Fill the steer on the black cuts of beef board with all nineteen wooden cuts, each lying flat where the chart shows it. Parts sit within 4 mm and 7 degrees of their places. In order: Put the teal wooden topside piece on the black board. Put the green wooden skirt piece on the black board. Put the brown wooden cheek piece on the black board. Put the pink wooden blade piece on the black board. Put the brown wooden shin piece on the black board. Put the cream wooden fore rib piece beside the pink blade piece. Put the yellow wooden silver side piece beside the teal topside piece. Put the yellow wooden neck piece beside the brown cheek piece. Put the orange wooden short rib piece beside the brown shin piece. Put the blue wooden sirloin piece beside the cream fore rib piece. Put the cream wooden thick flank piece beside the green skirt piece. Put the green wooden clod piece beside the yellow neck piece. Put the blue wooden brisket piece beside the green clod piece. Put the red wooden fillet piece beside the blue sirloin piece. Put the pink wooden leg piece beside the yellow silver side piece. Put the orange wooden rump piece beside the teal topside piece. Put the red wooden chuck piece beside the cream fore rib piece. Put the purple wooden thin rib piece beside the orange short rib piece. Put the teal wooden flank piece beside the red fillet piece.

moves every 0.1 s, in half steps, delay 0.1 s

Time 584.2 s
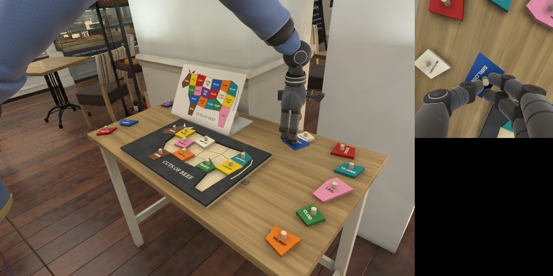C530 R560613439500600500447500415001t500488676i515516679m485509677e481465378

R445494514499568502500
R445496514499570502500
R445498514497570501500
R445498514497570501500
R444498515499568502500
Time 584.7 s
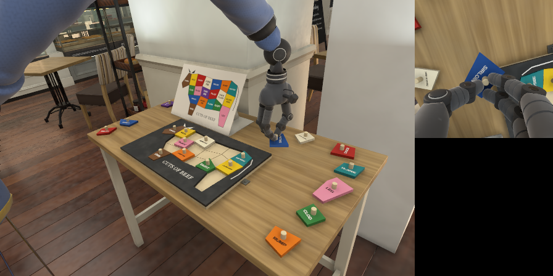C530 R546611443500600499407500462001t500488676i515516679m485509677e482467368

R445498514499570502500
R445496514499570502500
R445496514499570502500
R445498514500570504500
R445498514500570504500
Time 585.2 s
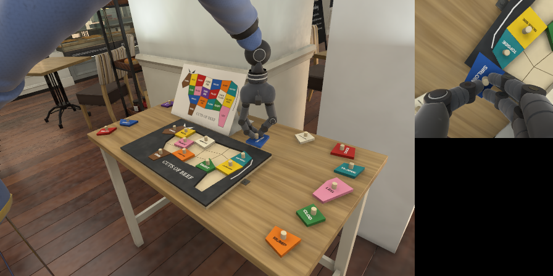C530 R532611447499600499403499525001t500488676i515516679m485509677e485472361

R443498513499570502500
R446496512499570502500
R443498513501570503500t500503499i500493498
R445498514501570503500
R445498514501570503500
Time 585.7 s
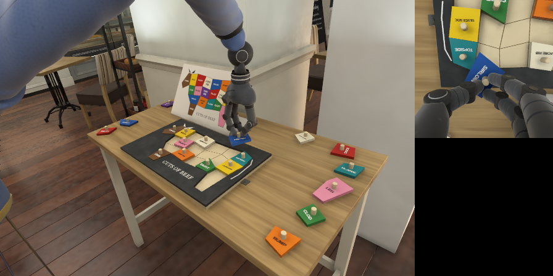C530 R517612452496600501442497581001t500488677i515516679m485509677e489481353

R445496514501570503500
R446496512499568502500
R449498511500564500500
R459502510500550500500
R471508506502536501500
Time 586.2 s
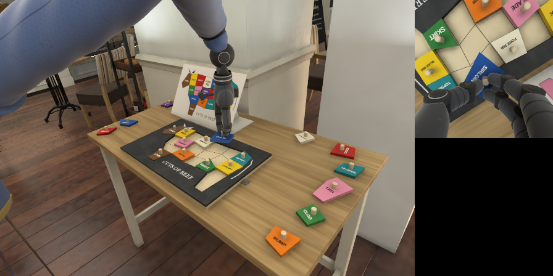C530 R504611455497600503494497600002t500488677i515515679m485509677e491486351

R485520502501520503500
R491532499
R497530498
R498520499
R498506499501500498500
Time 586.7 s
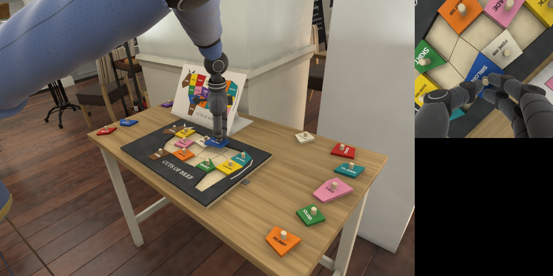C530 R501618456496600503511497599002t500488677i515515679m485509677e493491352

hold
hold
hold
R499500497499500502500
R499504497
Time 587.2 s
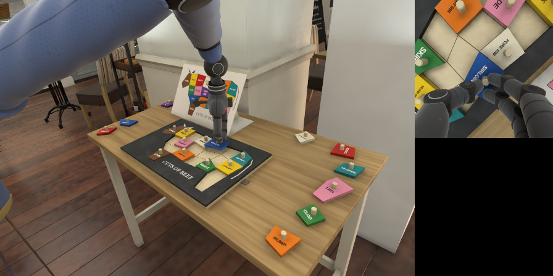C530 R501619456497600504511497599002t500488677i515515679m485509677e493491352

R499508497499502502500
R498510499
R498510499
R498508499
R499504497
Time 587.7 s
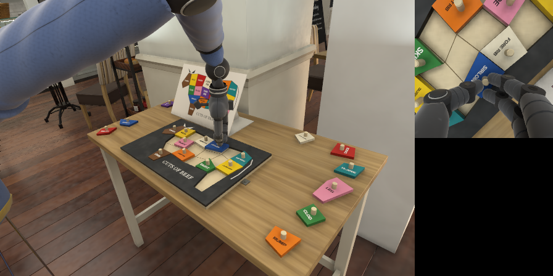C530 R501622456496600503512498599002t500488677i515515679m485509677e494493353

hold
R497498498
hold
hold
hold
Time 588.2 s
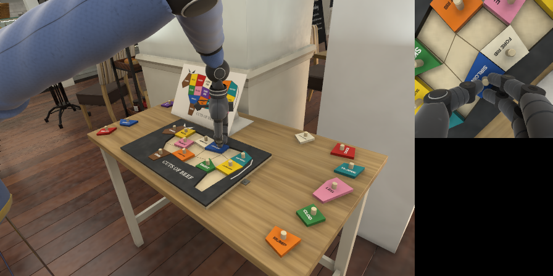C530 R501623456496600503512498599002t500487677i515516679m485509677e494493353

Rt500502500i500497499
Rt500500501i500499500
Rt500498500i500502500m500502500
Rt500497499i500503500m500503500
Rt500496499i500504500m500505500
Rt500491500i500507500m500509501
Rt500491500i500505499m500510500
Ri500502499m500508500
hold
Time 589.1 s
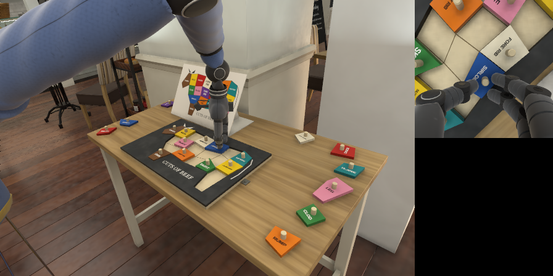C530 R501623456496600503512498599020t500478677i515523678m485519678e494493353

Rm500502501
R499490497
R499476497
R507458500502498501500
R522442502500496500500
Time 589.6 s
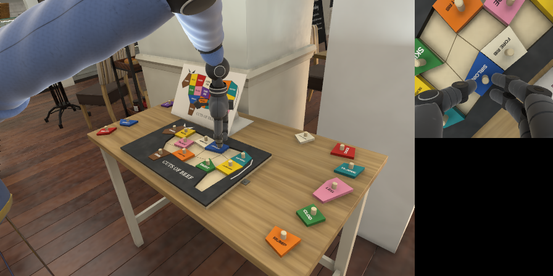C530 R501620456496600503512498599024t500476677i515522678m485522678e494492353

R551444505500494500500
R579466508500490500500
R604484513498486499500
R617494514499484497500
R622496515498484496500
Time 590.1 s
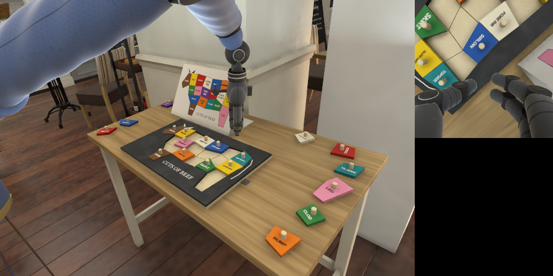C530 R520611459495600502503498600024t500476677i515522678m485522678e493489355

R623496513499484495500
R620496514499484495500
R617496512500486493500
R608496511500486493500
R590496510499488495500e512544561
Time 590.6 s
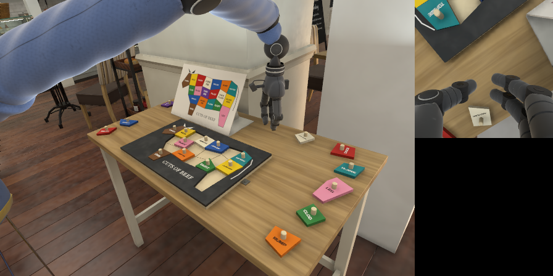C530 R552611463497600501489499599024t500476677i515522678m485522678e495493370

R575496508499490495500
R566498507500492496500
R555498505500492496500
R545500503
R536498503499496497500
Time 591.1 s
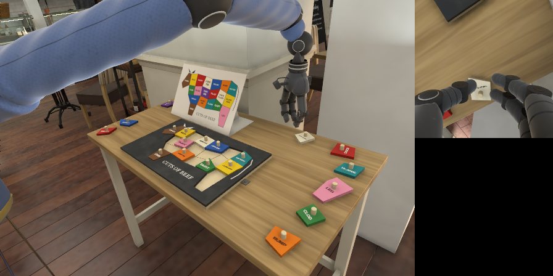C530 R572612465499600500480500598024t500476677i515522678m485522678e497501386

R534498502499494497500
R536498503499494497500
R534506502501496498500
R529520501501496498500
R527534502501496498500
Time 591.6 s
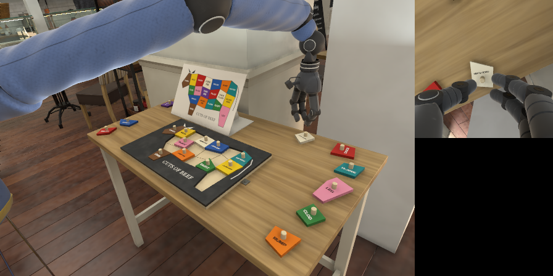C530 R581613466499600500477500597024t500476677i515522678m485522678e497504394

R518532501
R505526499501498498500
R498512496
hold
hold
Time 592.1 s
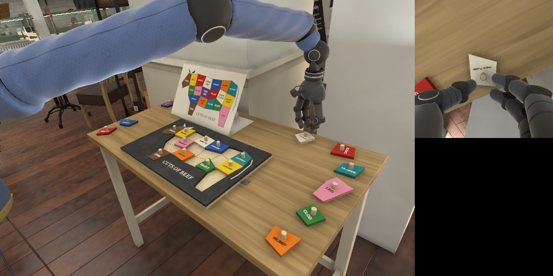C530 R585621467499600500475500597024t500476677i515522678m485522678e497510400

R494502494t500505500i500495500m500494500
R495510492
R495516492t500505500i500495500m500494500
R495518492t500505500i500495500m500494500
R494514494t500505500i500495500m500494500
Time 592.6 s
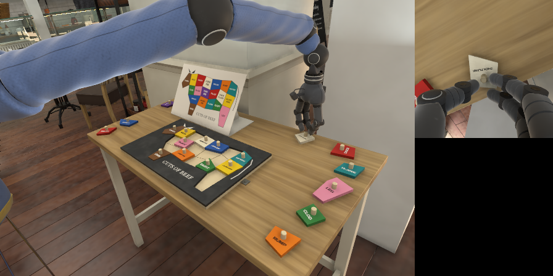C530 R584624466500600500475500597013t500481677i515517678m485516678e497511399

R494506494t500505500i500495500m500494500
R493500496t500505500i500495500m500494500
Rt500501499i500499499m500499499
Rt500503498i500497498m500498498
hold
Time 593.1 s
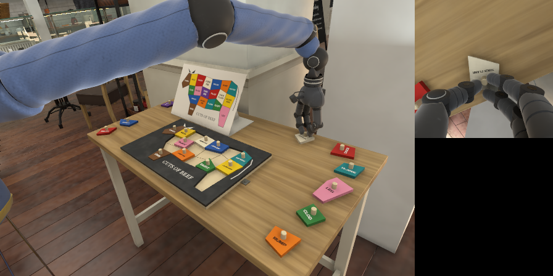C530 R584626466500600500475500597003t500485677i515514678m485509678e498512398

Rt500504499i500496499m500498500
Rm500499500
R496488495
R496480495i500495499
R493466496
R493458496e491480518
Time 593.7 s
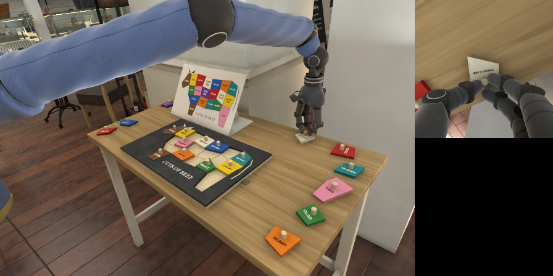C530 R584624466500600500475500597001t500487676i515514678m485507677e498512399

R495458497e489476522
R493470496e491484523
R496484495
R496492495
hold
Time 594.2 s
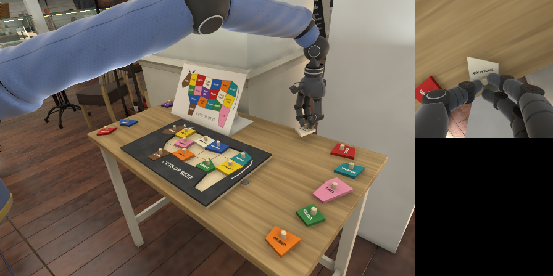C530 R584617466500600500475500597001t500487676i515514679m485507677e496505399

hold
hold
hold
R492494493
hold
hold
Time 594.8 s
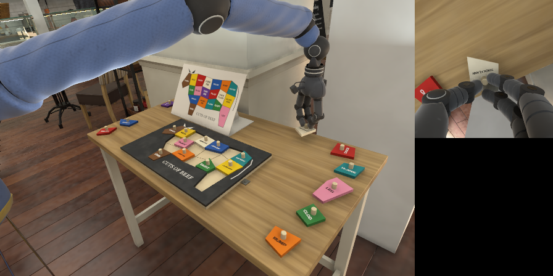C530 R584617466500600500475500597001t500487676i515514679m485507677e496505398

hold
R487490495
R478482489
R469480486500498500500e499486478
R463482485500496500500e495472478
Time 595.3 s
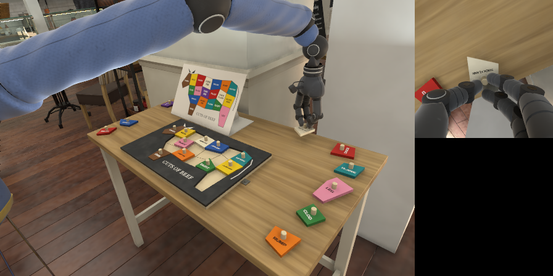C530 R582615465500600500475500597001t500487676i515514679m485507677e496502393

R458482484500496500500e493466480
R458482484500496500500e492466481
R453484481500496500500e489462479
R429488474501494503500e479440469
R405488464502492504500e467414462
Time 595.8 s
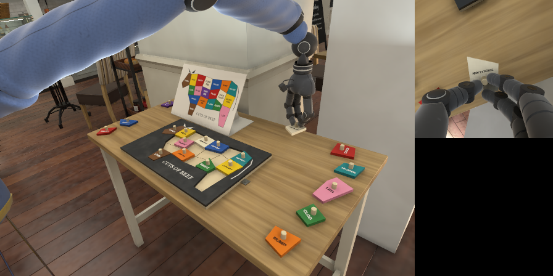C530 R572612462501600500471500596001t500487676i515514679m485507677e494492386

R389490456502490504500e467420450
R381494454502490504500e477448437
R380498456501490505500e483466431
R379498458501490505500e484470434
R375498455501488505500e481472438
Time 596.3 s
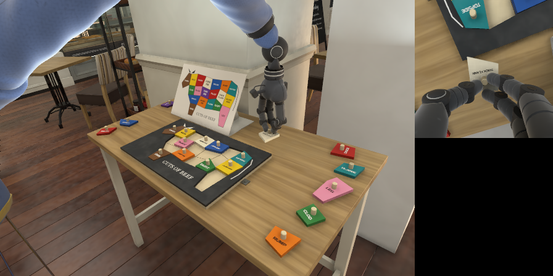C530 R541611451498600501463498593001t500487676i515514679m485507677e484470365

R372496456501488505500t500502499i500494497e480476439
R377496456501488505500e481478447
R382496460501490505500
R401500466500492504500
R425506474500492504500
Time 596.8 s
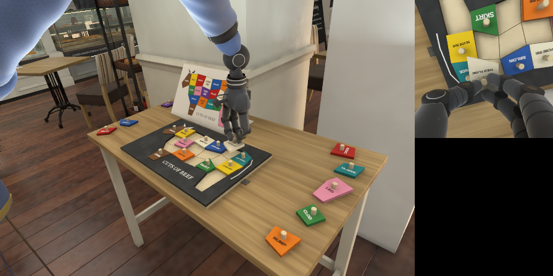C530 R512611441496600502455496589002t500486676i515513678m485507677e478463352

R455518485
R481530493
R496530500
R500522500
R498510499
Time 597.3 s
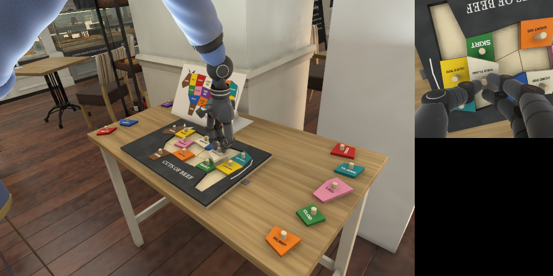C530 R502618437494600502452495587002t500486676i515513678m485507677e479465350

hold
hold
hold
hold
hold
hold
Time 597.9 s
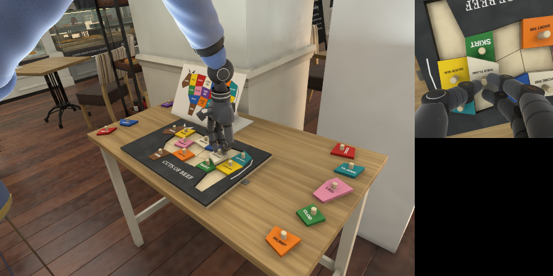C530 R502619437494600502452495587002t500486676i515513678m485507677e479465350

R502498501501500498500
hold
hold
hold
R496500500496500495500
R495504501492500490500
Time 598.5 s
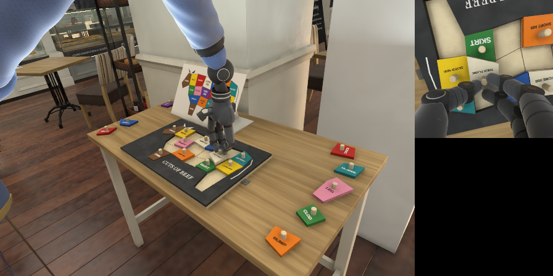C530 R502619437495600502452496587002t500486676i515513678m485507677e480465350

R496508502
R497510501
R498510496
R498508496501496498500
R497504498
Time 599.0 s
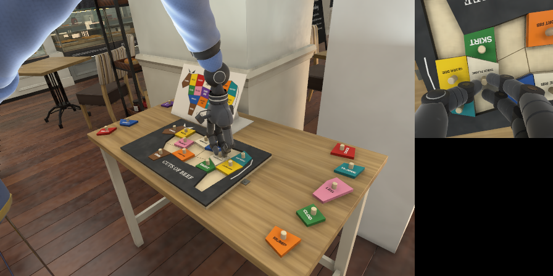C530 R502622438499600499451501587002t500486676i515513678m485507677e481466354

R497502498
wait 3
Rt500502499i500498499
Rt500499500i500499500
Rt500498500i500501500m500502500
Rt500497500i500503500m500503500
Rt500496500i500504500m500505500
Rt500492500i500508500m500512501
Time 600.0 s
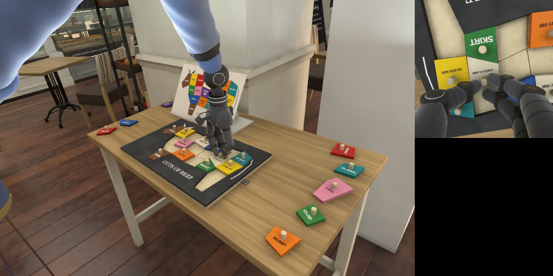C530 R502623438499600499450501587005t500484676i515515678m485508677e481466354

Rt500494500i500506500m500511501
Rm500509501
hold
hold
R497490498m500501500
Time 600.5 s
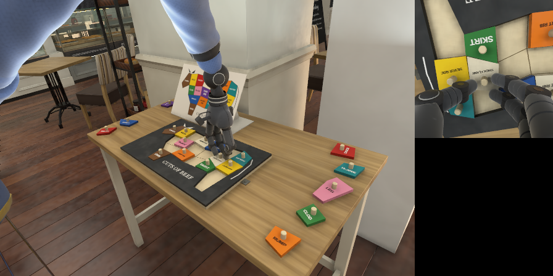C530 R502623438499600499450501587022t500477676i515522678m485521678e481466354

R497476498
R502458492500496500500
R515444479500494500500
R535446458500488500500
R555464432500482500500
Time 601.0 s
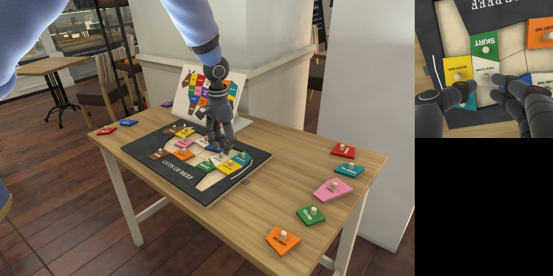C530 R503616436499600499448501585022t500477676i515522678m485522678e477462351

R570484414500476500500
R580494406500472500500
R582496402500470500500e484486484
R583496400501472498500
R581496399501472498500
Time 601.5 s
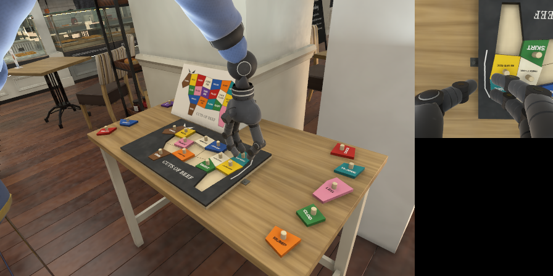C530 R523612412499600499429500570022t500477676i515522678m485522678e469454342

R581496399501470498500
R580496401499470497500
R580496401499472497500
R579498403499472497500
R576500408501474498500
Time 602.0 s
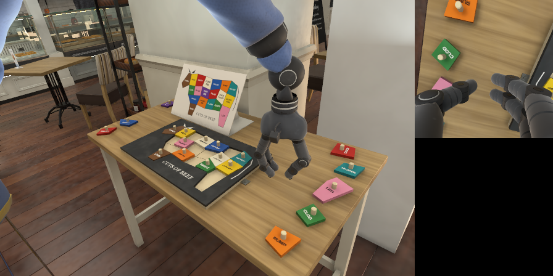C530 R543612389499600500414500551022t500477676i515522678m485522678e468453339

R561512425499478497500
R543532449498484499500
R521542473498492499500
R509534489
R499518497
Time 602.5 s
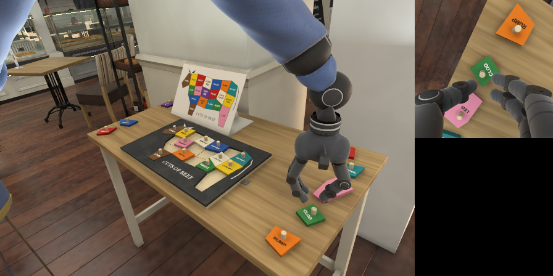C530 R557618372499600500407499536022t500477676i515522678m485522678e472459339

hold
R496498502
hold
hold
hold
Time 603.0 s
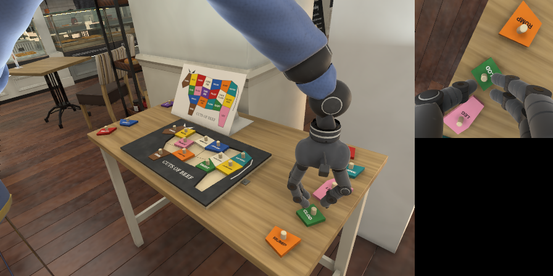C530 R558620371500600500407500536022t500477676i515522678m485522678e474460339

hold
R499496502
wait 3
R497504501t500505500i500495500m500495500
R497510501
R497516501i500495500m500495500
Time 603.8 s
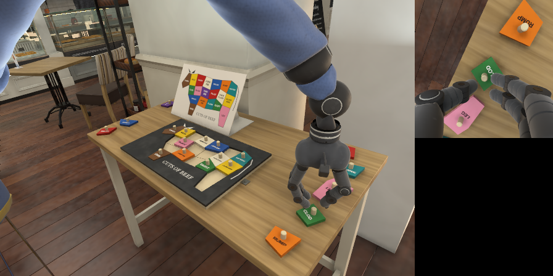C530 R558622372500600500407500536016t500480676i515519678m485519678e474461339

R497518501500498500500t500505500i500495500m500495500
R497516501i500495500m500495500
R497512501t500505500i500495500m500495500
Rt500505500i500495500m500495500
Rt500499500i500500499m500495500
